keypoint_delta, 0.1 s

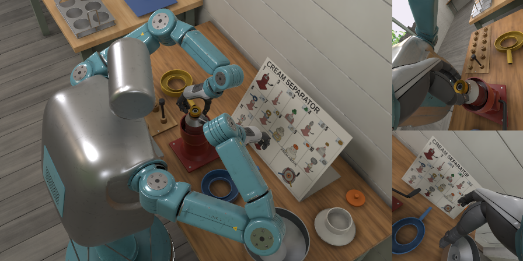R 136 1070 734, 0 100 0, 86 0 51, 96, tips 15 -12 123, 21 106 124, 4 106 125. L -11 1110 932, 0 100 0, 96 0 -28, 44, tips 15 -17 124, 21 -76 125, 4 -77 125. Base. Camera 1333, -1 80 61, 100 1 0

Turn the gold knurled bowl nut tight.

R500500500t500500500i500500500 L499500501504501530492499470t500500500i500500500m500500500 B500500500
